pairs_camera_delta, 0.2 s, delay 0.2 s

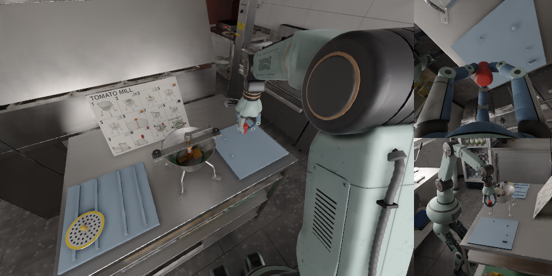R 155 -39 657, 0 70 71, 58 -58 57, 20, tips 0 -17 146, 17 10 146, -15 9 146. Base. Camera 632, 0 -70 -71

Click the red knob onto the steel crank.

position x=-70 y=-29 z=-58 rotation rx=-0.3 ry=-11.5 rz=-11.2 grip=-15 thumb thumb_x=+0 thumb_y=+24 thumb_z=-14 index index_x=-30 index_y=-18 index_z=-23 middle middle_x=+30 middle_y=-17 middle_z=-22
